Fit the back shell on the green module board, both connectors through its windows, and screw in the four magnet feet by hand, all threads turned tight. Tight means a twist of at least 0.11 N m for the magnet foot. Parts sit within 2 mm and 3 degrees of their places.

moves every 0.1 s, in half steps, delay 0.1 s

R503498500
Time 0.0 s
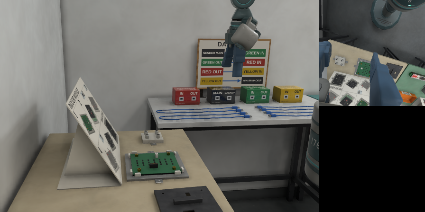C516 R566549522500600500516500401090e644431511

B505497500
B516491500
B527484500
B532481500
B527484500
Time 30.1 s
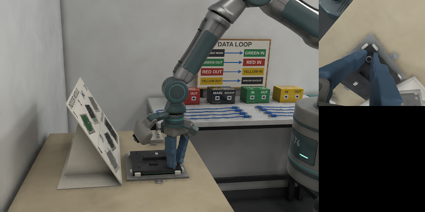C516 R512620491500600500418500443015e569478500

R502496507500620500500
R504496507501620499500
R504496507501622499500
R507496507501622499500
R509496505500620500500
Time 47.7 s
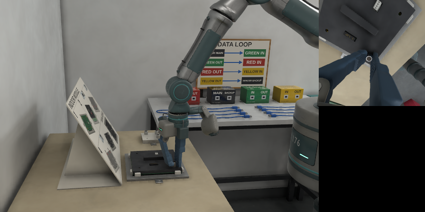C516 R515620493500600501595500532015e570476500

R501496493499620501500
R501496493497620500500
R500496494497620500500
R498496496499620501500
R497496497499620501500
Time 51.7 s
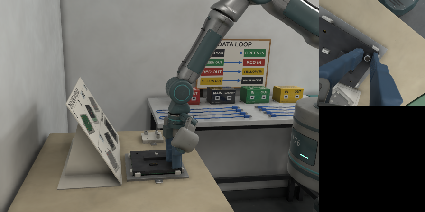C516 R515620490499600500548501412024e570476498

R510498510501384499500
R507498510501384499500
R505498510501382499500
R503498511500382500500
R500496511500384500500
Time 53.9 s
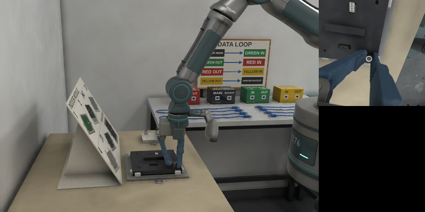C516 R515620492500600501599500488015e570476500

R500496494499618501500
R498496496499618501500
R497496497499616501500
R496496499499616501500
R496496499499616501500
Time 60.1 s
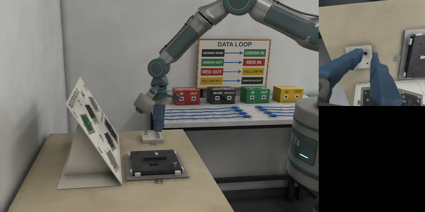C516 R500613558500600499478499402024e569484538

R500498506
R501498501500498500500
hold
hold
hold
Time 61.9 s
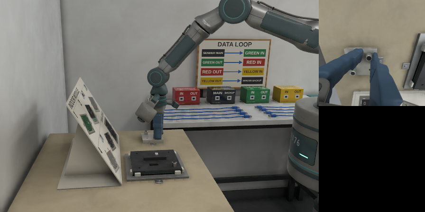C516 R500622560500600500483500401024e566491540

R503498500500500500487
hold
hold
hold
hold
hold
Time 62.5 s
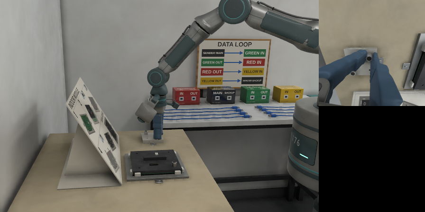C516 R500622561500600500483500401014e566491540

R501482499
R501466499
R503442494501494501500
R507434490500484500500
R509446478500456500500
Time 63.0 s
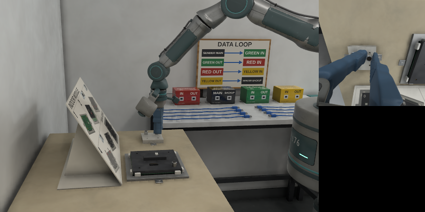C516 R500614560499600500487500401014e568487539

R512472467500428500500
R514490456501408499500
R515496451501400499500
R517496450500396500500
R518498451499396499500
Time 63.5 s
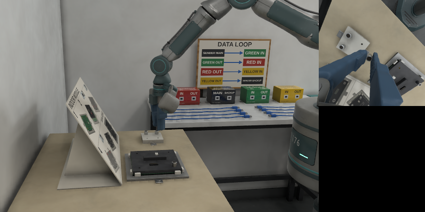C516 R502609551500600501557501418014e570479534

R517498450500396500500
R515498451500396500500
R517496450500396500500
R517496453501396499500
R517498453500398500500
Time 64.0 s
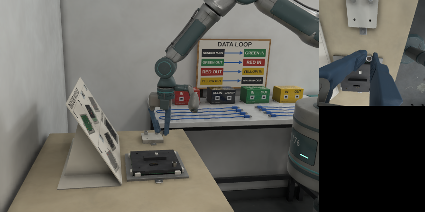C516 R506609538500600500600500499014e571475528

R515500454500404500500
R514502458500412500500
R513504463500422500500
R510506469500434500500
R510508474500444500500
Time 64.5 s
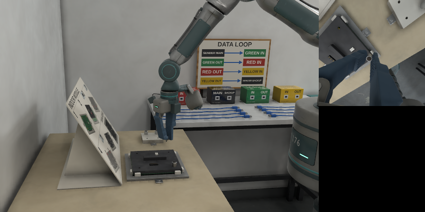C516 R509610527500600500570500572014e572473521

R509506478500454500500
R508504483500464500500
R505500488500476500500
R504500493500486500500
hold
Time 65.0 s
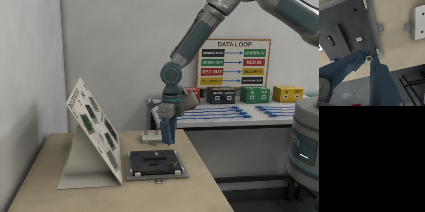C516 R511612523500600500541500591014e571473519

hold
hold
hold
R501496499501498501500
hold
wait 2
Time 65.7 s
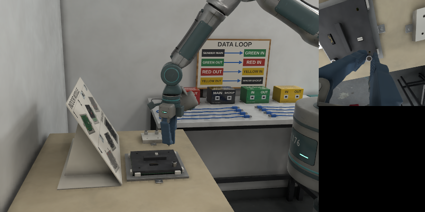C516 R511612523500600501539500592014e572473518

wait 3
R503512500
R503526500497500500500
R501528499
R501520499
R503512500
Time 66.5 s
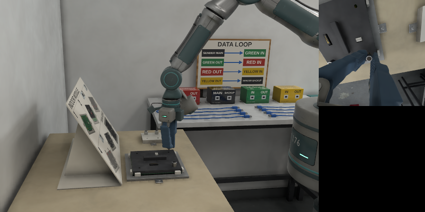C516 R511617523500600499539501592014e570476519

R503508500
hold
R503500500
hold
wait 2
R506500497500548500500
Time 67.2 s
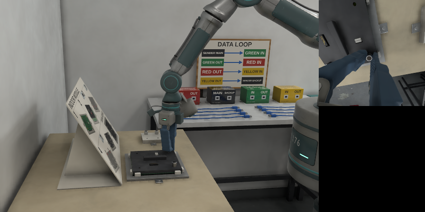C516 R511619522500600500539500592015e569478519

R507498496500598500500
R507498493500618500500
R505498491499618499500
R504498493499620499500
R503498491497620500500
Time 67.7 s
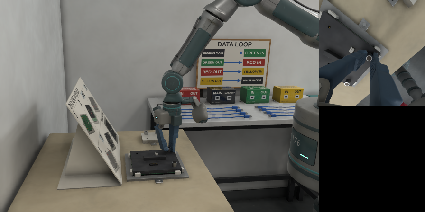C516 R511619521500600500592500538015e569477518

R501498493499618501500
R501498493499618501500
R500498494499618501500
R498498496499618501500
R497498497500620500500
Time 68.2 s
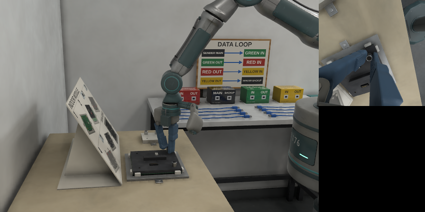C516 R511619520500600500583500445015e569477517

R497498497500620500500
R497498500499618501500
R497498500499618501500
R499498501500620500500
R499498504500620500500
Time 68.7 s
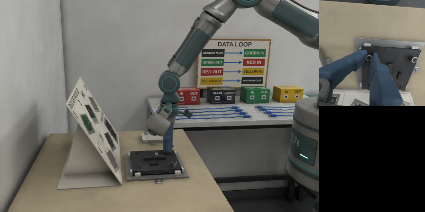C516 R509619519500600500479500402014e568478517

R500498503500618500500
R502498504500618500500
R503498506500618500500
R503498506501618499500
R506498505500618497500
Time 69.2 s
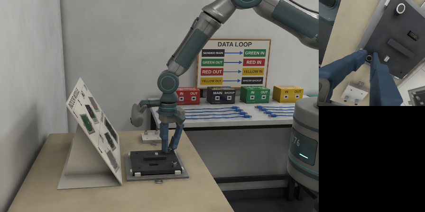C516 R508619521499600499404499473014e568479518

R507498504500620500500
R507498504500620500500
R509498503500618497500
R510498501500618497500
R510498501499610499500
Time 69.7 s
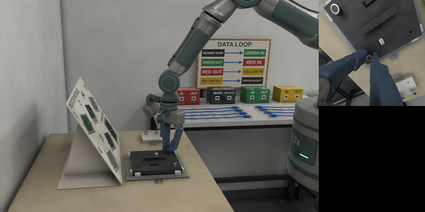C516 R509619523499600500432500573014e568479518

R507498498499570499500
R504498498499526499500
hold
R503498497500500500500
hold
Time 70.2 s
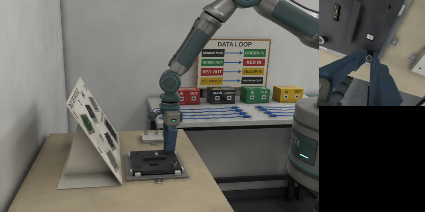C516 R510619523500600500478500598015e568478519

hold
R503498497499500499510
R503498497499500499509
R503498497500500500500
hold
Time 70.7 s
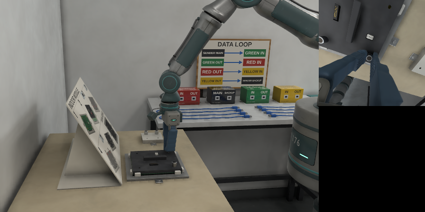C516 R510619523500600500478500598015e568478519

hold
hold
hold
hold
R501498499500492500500
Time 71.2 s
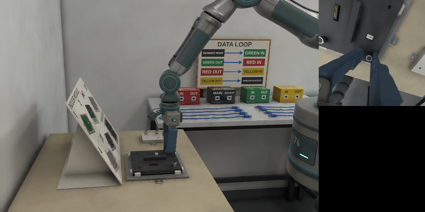C516 R510619523500600500478500598024e568478519

R496498499500450500500
R493498499500406500500
R490498496500384500500
R493498493500380500500
R495496490499380501500
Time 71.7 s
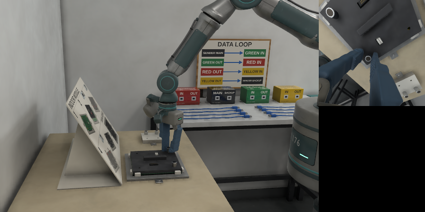C516 R508619522501600500422500563024e568479518

R500496489499380501500
R501496487500380503500
R504498487500380503500
R505498488500380500500
R508498491500380500500
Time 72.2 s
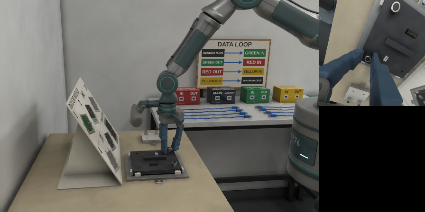C516 R507619520500600500409500459024e568480517

R510498493500380500500
R511498494499380501500
R513498495500380500500
R513498498500380500500
R513498501500380500500
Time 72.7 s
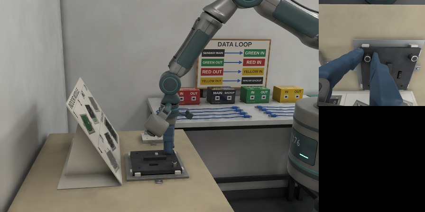C516 R510619518500600500496500400024e568478516

R513498504500380500500
R512498505500380500500
R510498507500380500500
R509498508500380500500
R507498510500380500500
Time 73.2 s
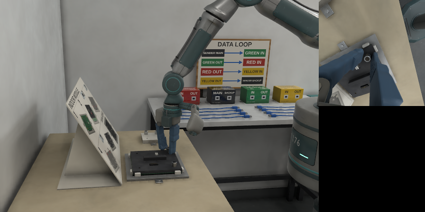C516 R512620519500600500587500451024e569477517

R503498511500380500500
R500498511501380501500
R497498509501380501500
R496498507501380501500
R493500504501380501500
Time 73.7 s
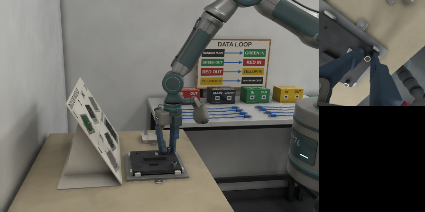C516 R512620522500600499583501556024e569477518

R493502502501388501488
R496502499501430501500
R499502499500474500500
hold
hold
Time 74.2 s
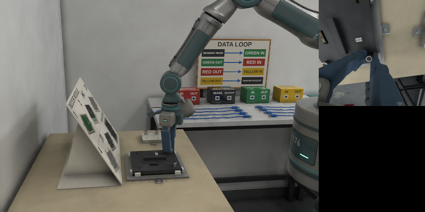C516 R511620523500600500532500595015e568479519

hold
R504500498500550500496
R507498496500598500500
R505496494500622500500
R505496494500622500500
R504496493499622501500
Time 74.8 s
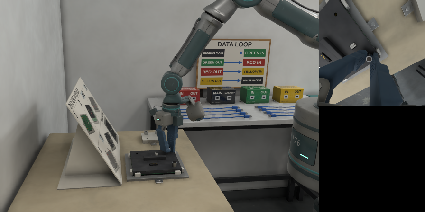C516 R511620522500600500578500563015e568478518

R504496493499622501500
R501496493499620501500
R501496493497620500500
R500496494499622501500
R500496494499622501500
